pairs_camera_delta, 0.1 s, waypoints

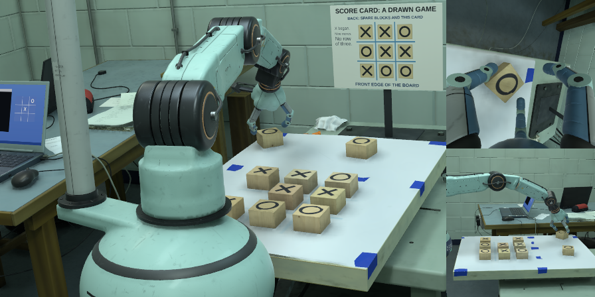R 122 -81 2105, -1 59 81, 68 -58 44, 86, tips 0 -51 147, 44 25 146, -44 26 147. Base. Camera 657, -10 -95 -31

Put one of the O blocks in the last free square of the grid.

position x=+2 y=+21 z=+9 rotation rx=+0.3 ry=+0.1 rz=+0.1 grip=-1 thumb thumb_x=+0 thumb_y=+0 thumb_z=+0 index index_x=+0 index_y=+0 index_z=+0 middle middle_x=+0 middle_y=+0 middle_z=+0 | base forward=+1 left=+0 turn_left=+0.0
